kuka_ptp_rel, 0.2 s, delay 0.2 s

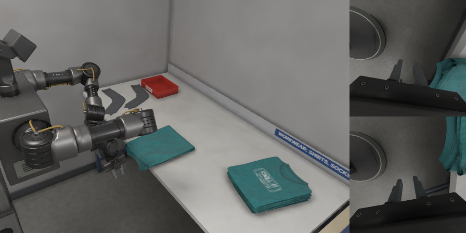R joints 88 5 -124 117 -64 -28 110, 409 -90 26, 21 0 -98, 98 -1 21, 29. L joints 87 7 -122 118 -66 -28 109, 408 95 26, 21 0 -98, 98 -1 21, 29. Torso joints 786. Base. Camera -29 -1069 1046, 52 66 -53, 80 -59 6

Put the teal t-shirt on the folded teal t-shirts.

R: PTP_REL {A1 -0.77, A2 0.92, A3 -0.72, A4 1.30, A5 1.04, A6 -6.00, A7 -0.64}
R: GRIP(34.6)
L: PTP_REL {A1 -0.75, A2 0.98, A3 -0.62, A4 1.21, A5 1.07, A6 -5.73, A7 -0.60}
L: GRIP(31.3)
